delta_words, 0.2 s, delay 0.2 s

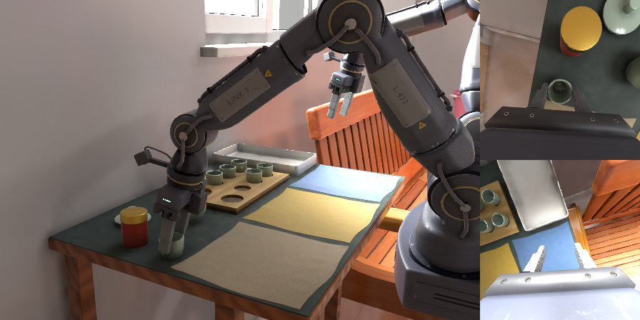R 291 228 1362, -19 97 17, 69 1 72, 58. L -127 380 808, -22 97 9, 35 0 94, 46. Base. Camera 411, 0 27 96, 100 0 0

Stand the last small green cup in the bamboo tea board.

R right 0 L up 11 close 5
